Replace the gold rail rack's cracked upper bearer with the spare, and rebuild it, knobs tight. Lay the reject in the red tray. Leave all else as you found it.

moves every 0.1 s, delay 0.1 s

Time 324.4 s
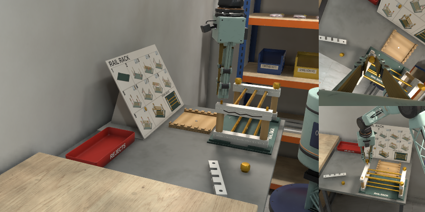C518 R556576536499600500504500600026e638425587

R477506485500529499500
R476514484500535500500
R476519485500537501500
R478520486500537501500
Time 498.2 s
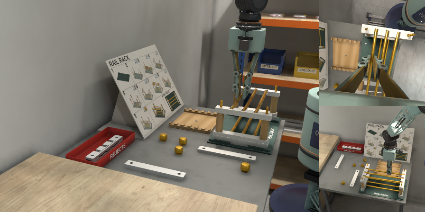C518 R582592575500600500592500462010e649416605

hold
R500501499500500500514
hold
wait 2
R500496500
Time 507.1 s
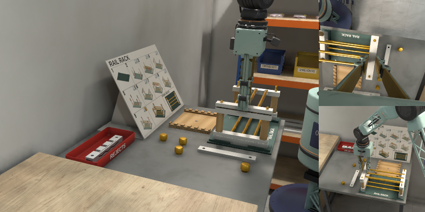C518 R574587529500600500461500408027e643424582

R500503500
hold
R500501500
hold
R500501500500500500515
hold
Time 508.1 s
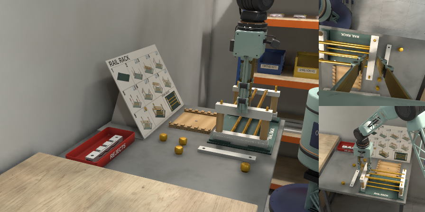C518 R574588529500600500461500408042e643424582

R499484499
R495478493
R488479485500500500503
R479489474
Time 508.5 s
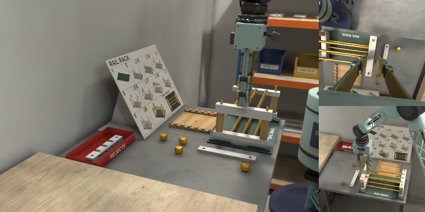C518 R572580526500600500461500408042e645423583

R472503467
R471522466
R476537472
R483548480499499501500
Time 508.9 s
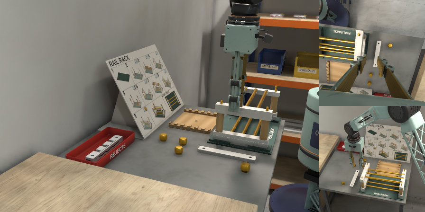C518 R562587513501600501461502408045e634433572

R489553486
R493551492
R496547495
R498535498
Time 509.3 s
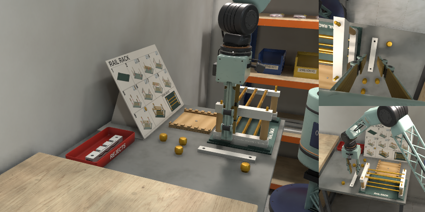C518 R558607508501600501462502408045e624443563

R500524500
R500511501
hold
hold
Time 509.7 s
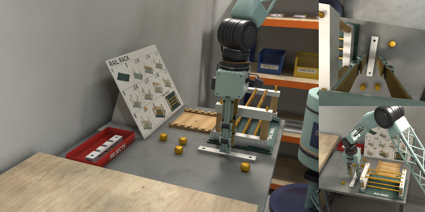C518 R558614508500600500462501408045e622446561

hold
R500508500
R501514500
R501516500
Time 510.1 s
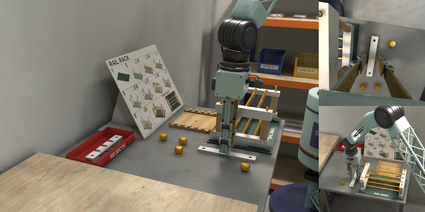C518 R558617508500600500462500408045e621447560

R500511500500500500470
R500506500
R500503500
hold
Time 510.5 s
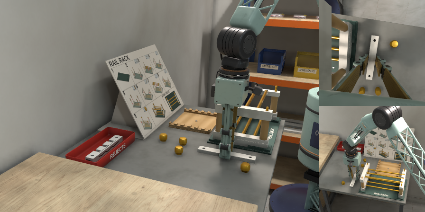C518 R558620508500600500462500408027e620449559

hold
R500500500
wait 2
R500491500
R500481500
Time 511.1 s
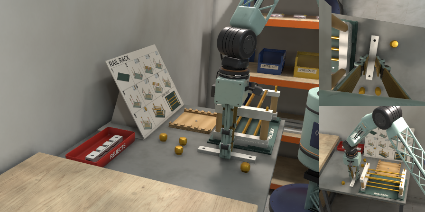C518 R558619508500600500462500408027e620448559

R501466502
R502458504
R506451509
R508449514
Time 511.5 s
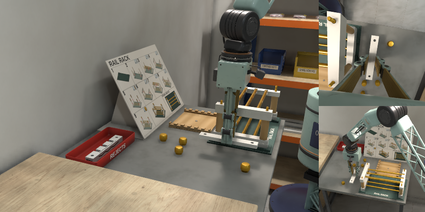C518 R559602510499600500462499408027e628439566

R511450520
R515454526
R518460532
R520465536
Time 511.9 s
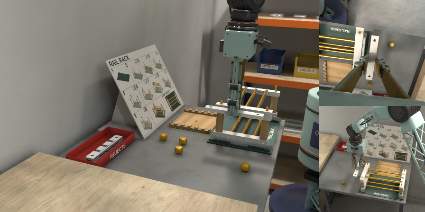C518 R564585519499600499462499408027e637430575

R522470540
R525475543
R526481546
R526486547
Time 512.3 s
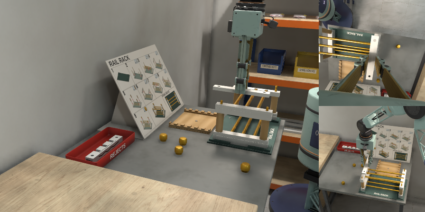C518 R574572538499600498462498408027e653417593

R527490548
R527493549
R528497549
R527500549
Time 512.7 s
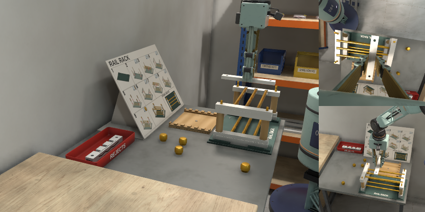C518 R582569557499600498462498408027e661412603

R527503549
R527505549
R527510548
R527513547
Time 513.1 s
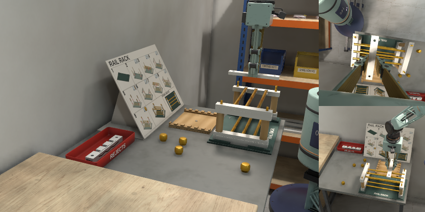C518 R594571580500600498462498408027e674407616

R524517543
R520519536
R512519523
R507516511
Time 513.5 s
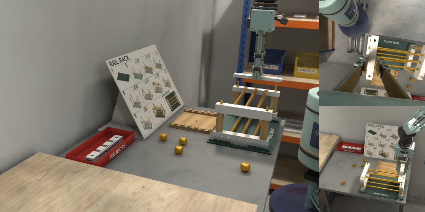C518 R601578594500600498462498408027e677406621

R502510503
hold
hold
hold
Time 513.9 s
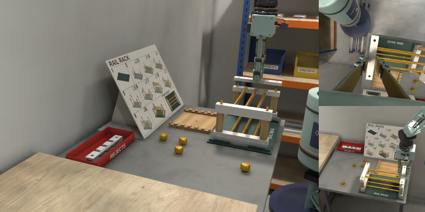C518 R602581596500600500462500408027e674407620

R500501501
R500502501
R500504500
R500505500
R500506500
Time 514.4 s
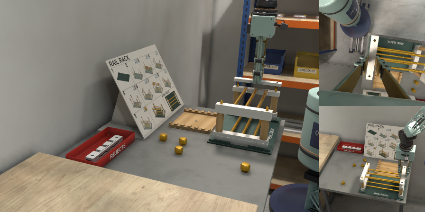C518 R602582596500600500462500408027e673407619

R500505500
R500505500
R501506500
R500506500
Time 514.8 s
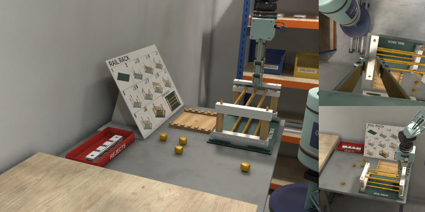C518 R602585596500600500462500408027e671407619

R500506500
R500506500
R500506500
R500504500
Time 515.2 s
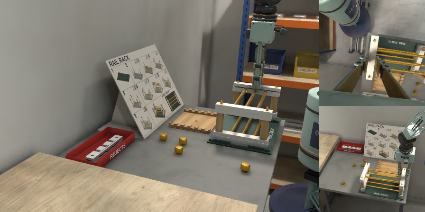C518 R602587596500600500462500408027e668408618

hold
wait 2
R500500500500500500515
hold
hold
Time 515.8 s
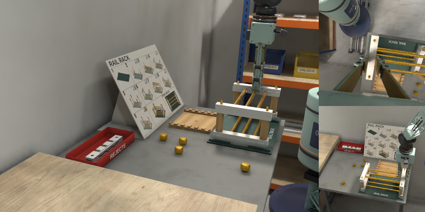C518 R602588596500600500462500408028e668408618

hold
hold
hold
R500496500
R500488500
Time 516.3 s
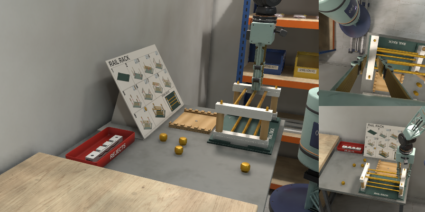C518 R602588596500600500462500408042e668408618

R496481497500498500503
R490480493500494500500
R480482485500489500500
R469483476500483500500
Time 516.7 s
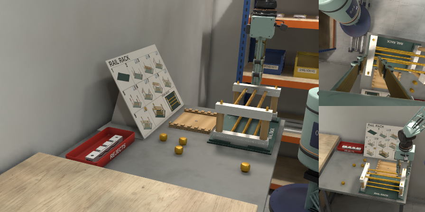C518 R599580594500600500467500406045e673407619

R461487469500478499500
R457491466500475499500
R456494465499473500500
R456496465499471501500
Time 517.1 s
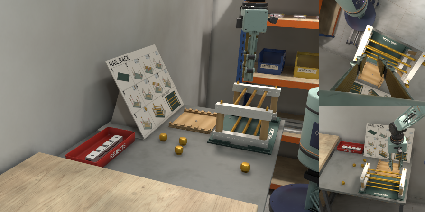C518 R586575582501600501494501400045e665409614

R456499466499469501500
R456501466499468501500
R456504466498467501500
R456506465498466501500
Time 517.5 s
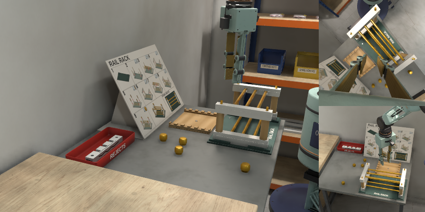C518 R567574565501600502542501409045e647417602

R456509466498466501500
R457511466498467502500
R458515466498467502500
R458518467498467502500
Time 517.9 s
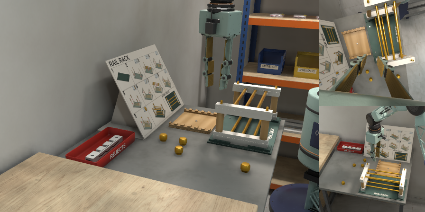C518 R549577550502600501580499440045e632427592

R459523468499468502500
R462528470499470502500
R465535472498471502500
R469541477498473502500
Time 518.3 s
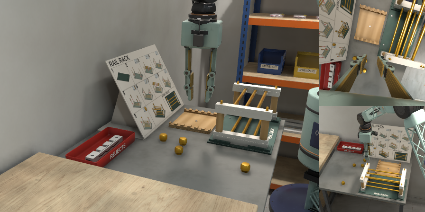C518 R534587536502600502598498481045e617440581

R476545482498476502500
R484547487498480502500
R491541493498485503500
R496530497498490503500
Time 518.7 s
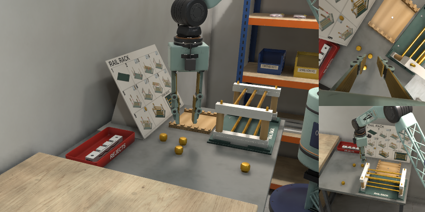C518 R526603529502600502599497511045e608450575

R500517500499495502500
hold
hold
hold
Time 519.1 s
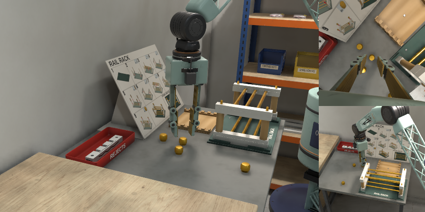C518 R525611528501600501598499520045e605453573

hold
R500510500
R500518500
R500521500
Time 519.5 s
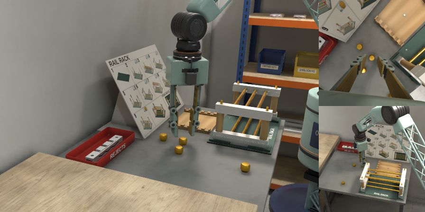C518 R525614529500600500598500520045e603455572

R500515500500500501470
R500508500
hold
R500500500
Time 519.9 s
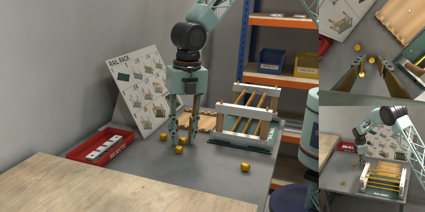C518 R525619528500600501598500520029e602456571

hold
hold
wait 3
R500492500
R500481500500499500500
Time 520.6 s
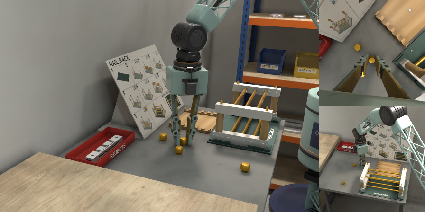C518 R525619528500600500598500520026e602456572

R502467501500497500500
R505458503500494499500
R512453507500490499500
R519452510500488499500
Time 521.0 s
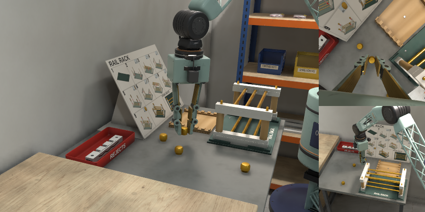C518 R526605529499600500596501527026e610447576

R526456515500486499500
R532460518501485498500
R537466521501484498500
R541470523501483498500
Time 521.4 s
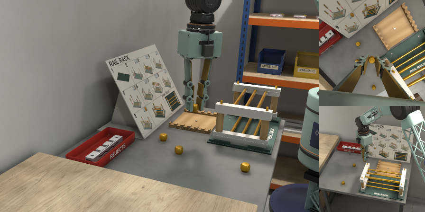C518 R537587536498600499589502546026e625433585

R543474525501482498500
R544478525501482498500
R545482525501482498500
R546484526502481497500
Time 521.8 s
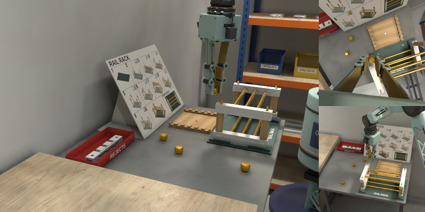C518 R554577547498600499574503567026e642421595

R548486527502481497500
R547489526502481497500
R548492527501481498500
R548494527501482498500
